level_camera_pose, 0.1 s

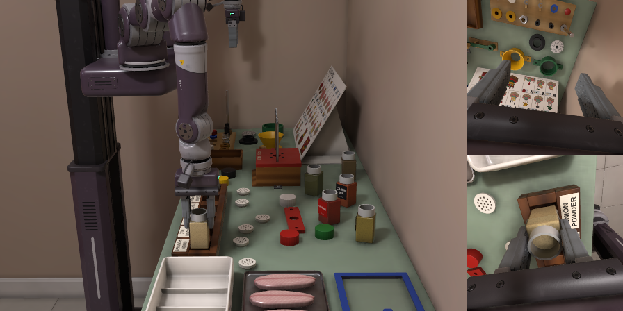R -95 553 1234, 0 100 0, -100 0 4, 43. L -8 270 2205, 0 100 0, 4 0 100, 94. Base. Camera 649, -1 31 95, 100 3 0
R476638559500600500400500504043 L498568801500600500504500600094 B500500500

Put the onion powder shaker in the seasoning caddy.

R476642558500600500400500504033
